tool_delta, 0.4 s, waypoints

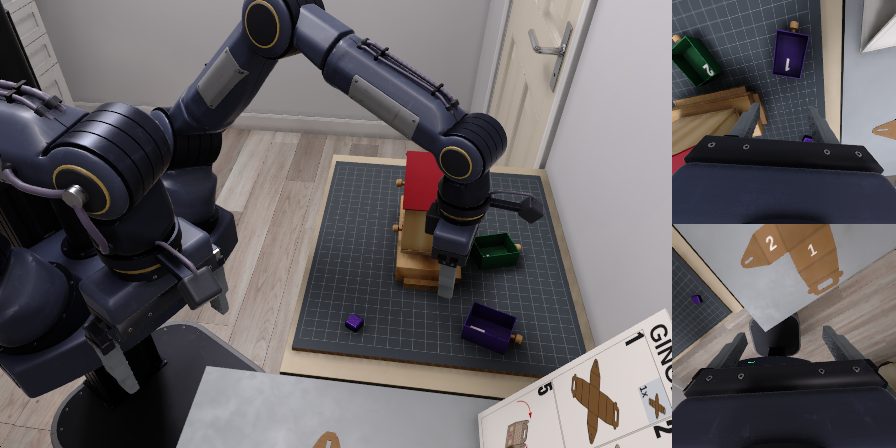R -170 445 324, 0 100 0, -61 0 -80, 110. L 172 575 538, 5 100 2, -41 3 -91, 68. Base. Camera 700, -1 66 75, 100 1 0

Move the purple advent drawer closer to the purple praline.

R500500500499500500500 L551502559496495506500 B500500500
